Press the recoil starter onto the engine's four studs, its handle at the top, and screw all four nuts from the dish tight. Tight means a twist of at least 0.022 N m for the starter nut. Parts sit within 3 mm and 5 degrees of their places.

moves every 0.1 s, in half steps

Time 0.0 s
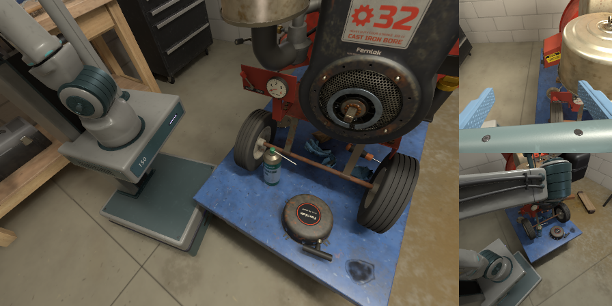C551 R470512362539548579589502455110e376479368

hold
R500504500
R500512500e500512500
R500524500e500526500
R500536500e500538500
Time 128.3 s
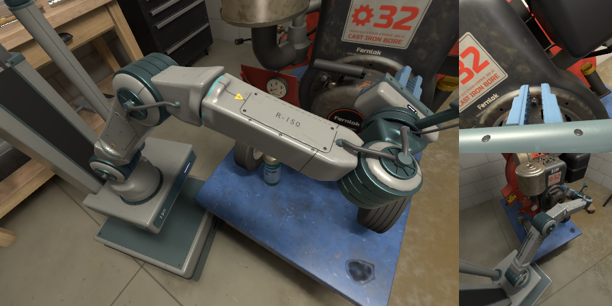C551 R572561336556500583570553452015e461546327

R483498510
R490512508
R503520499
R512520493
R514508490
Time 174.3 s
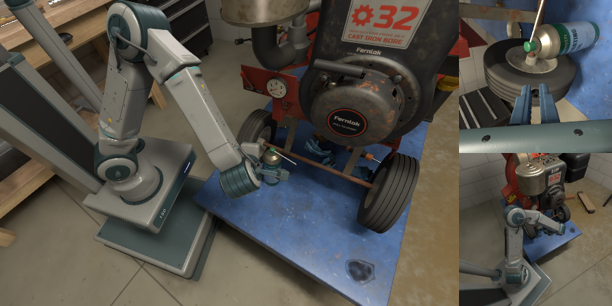C551 R505631350517564575484577438010e452538360

R596458447528530502500e549534456
R596458447529528503500e546534454
R596456447529528503500e545536451
R596454444532526502500e540536448
R593454444532524502500e531532436
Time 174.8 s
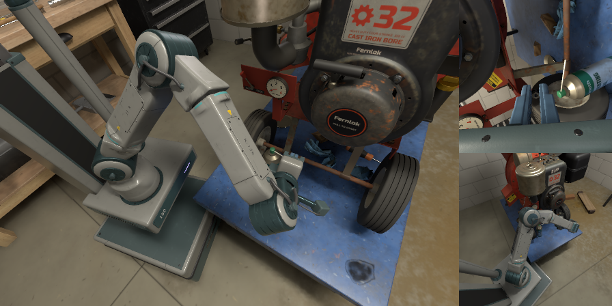C551 R530619336536543583469589467010e465548347

R591452443534524504500e521526425
R591450443535522505500
R592448442538520504500
R591448443540520505500
R590446442541518504500
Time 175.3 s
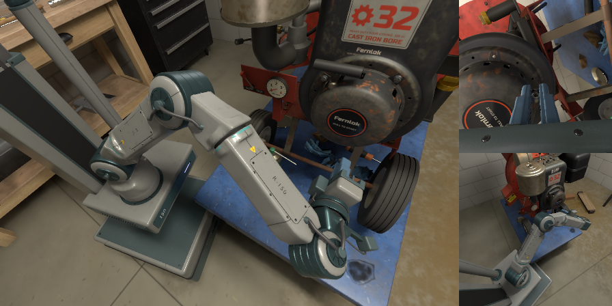C551 R552607322549519585462592501010e471557329

R588448448542516502500
R570466489529510500500
R549484535
R527496542
hold
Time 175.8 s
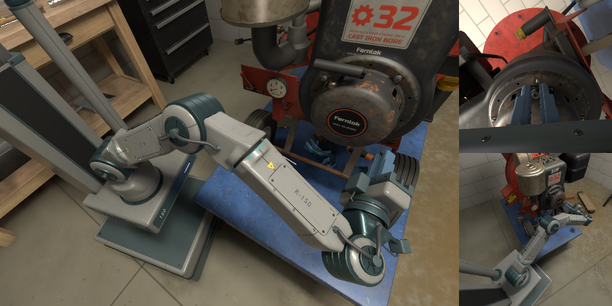C551 R570598320556500583462588526010e475565324

hold
R510498528501488491500
R521496555501478484500
R524500557499484487500
R520498542
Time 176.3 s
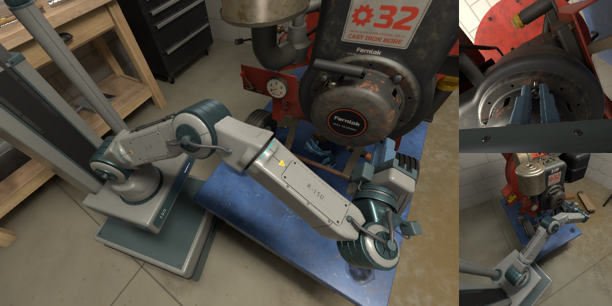C551 R574597328547496588466591523010e478570324

R515498527501500498500
R510500517
R506498509
R504498508502500504500
R504500505516500523500
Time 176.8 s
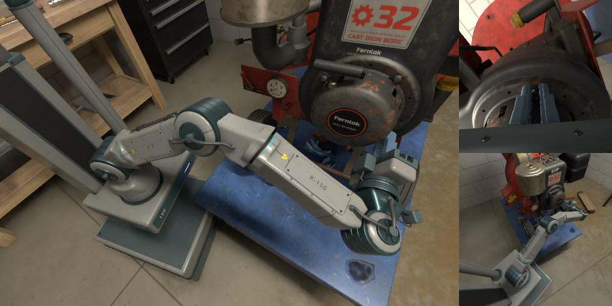C551 R576597332547495588466591523010e479570326

R502500504528500541500
R502500504522500532500
R504500505510500514500
hold
hold
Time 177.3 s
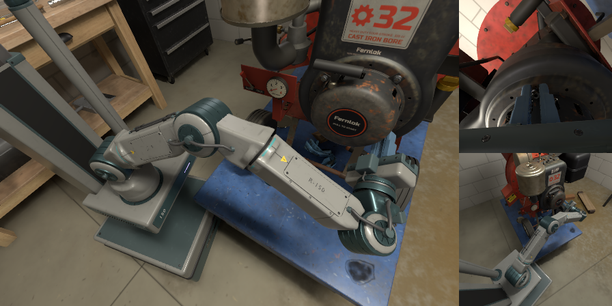C551 R576597332548492587448578535010e478570325

R500498500
R498498496
R497498493
hold
hold
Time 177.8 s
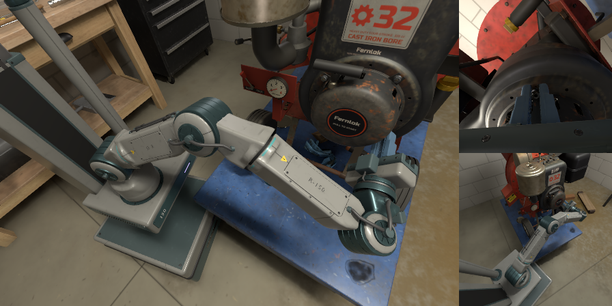C551 R576597332548492587448578535010e478570325

R498498499492512504515e492474523
R500500500486520507505
R501504503483516496500
R503512502484506484500
R508514498488500485500
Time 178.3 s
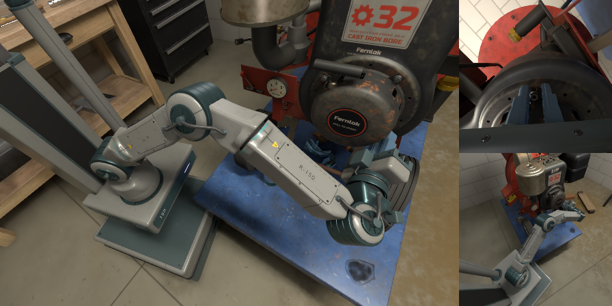C551 R576598332557500582456584531015e476564330

R513514495
R514504493
R512484493
R500480500
R488488507
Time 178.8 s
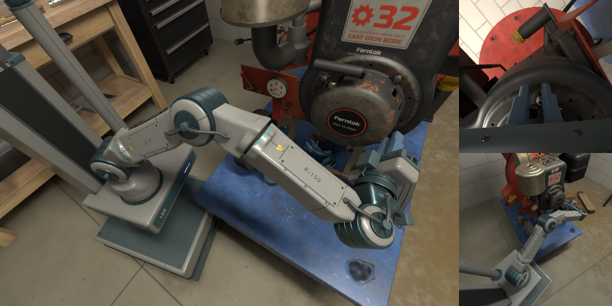C551 R579597331557500582456585530015e477566329

R483500510
R486508510
R500516500
R512516493
R514504490
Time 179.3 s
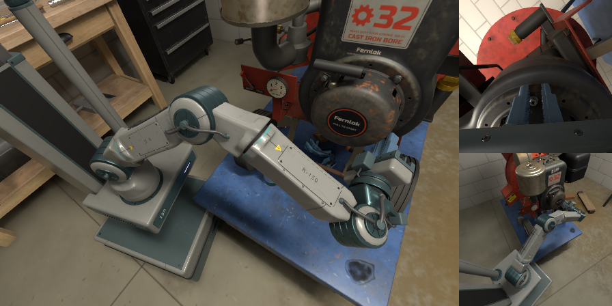C551 R577599332557500582456585530015e477566330

R512486493
R500480500
R488488507
R484500509
R486508507
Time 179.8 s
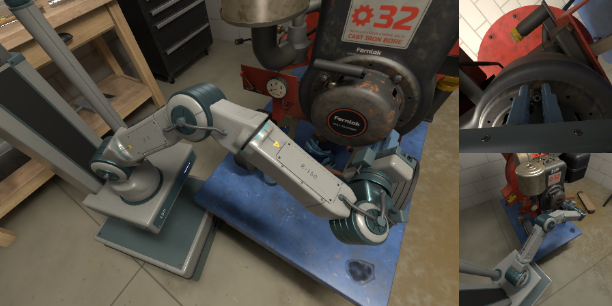C551 R577597332557500582456585530015e476564330

R500516500
R512516493
R516504491
R512486493
R500480500
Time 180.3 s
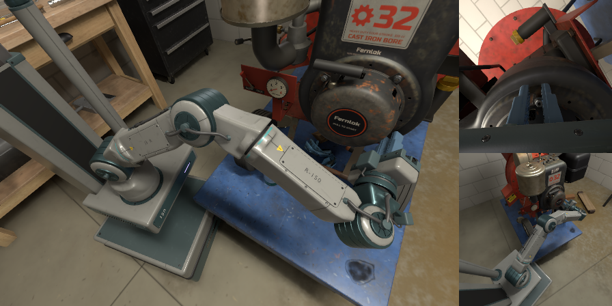C551 R579597331556500583456585530015e477567329

R488488507
R483502510
R484508509
R500516500
R512516493
